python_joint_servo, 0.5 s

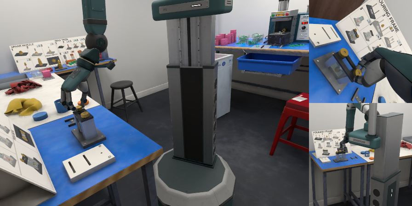R joints 24 64 108 -31 -14, 546 -213 907, -1 -15 -99, 97 -23 3, 17, tips 11 29 124, 22 60 125, 4 61 124. Torso joints 858. Base. Camera 969 345 1164, -80 -46 -39, -46 88 -10
arm.servo_j([0.427, 1.116, 1.879, -0.542, -0.239])
arm.gripper.move(0.017)
arm.move_thumb(0.011, 0.029, 0.124)
arm.move_index(0.022, 0.060, 0.125)
arm.move_middle(0.004, 0.061, 0.124)
torso.move(0.858)
base.move(0.000, 0.000, 0.000)

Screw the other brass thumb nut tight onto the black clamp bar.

arm.servo_j([0.453, 1.119, 1.882, -0.539, 0.104])
arm.gripper.move(0.000)
arm.move_thumb(0.021, 0.063, 0.109)
arm.move_index(0.020, 0.040, 0.116)
arm.move_middle(0.004, 0.049, 0.119)
